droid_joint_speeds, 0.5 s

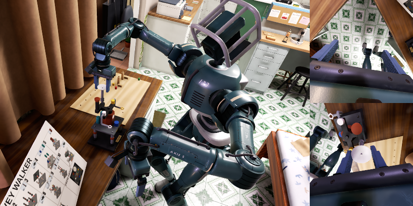R joints 114 36 -105 89 110 -90 -2, 498 -176 302, 0 1 -100, 79 -62 0, 45. L joints 106 53 -94 89 99 -99 36, 496 310 291, 0 0 -100, 0 -100 0, 110. Torso joints 374. Base. Camera 672 685 930, -37 -69 -62, -92 37 15

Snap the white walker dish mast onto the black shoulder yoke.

[-0.05, 0.01, -0.01, 0.03, -0.04, 0.05, 0.01, 0.68, 0.00, 0.00, 0.00, 0.00, 0.00, 0.00, 0.00, 0.00, 0.000, 0.000, 0.000, 0.000]
